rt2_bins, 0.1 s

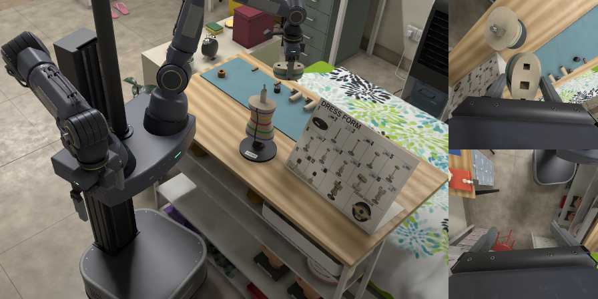R 323 -399 433, 0 0 -100, 0 100 0, 110. L 355 491 343, 1 1 -100, -55 84 1, 68. Base. Camera 980 -887 1320, -40 62 -68, 83 56 3

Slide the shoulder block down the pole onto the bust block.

0 128 128 128 128 128 128 0 121 110 139 128 128 107 110 128 128 128
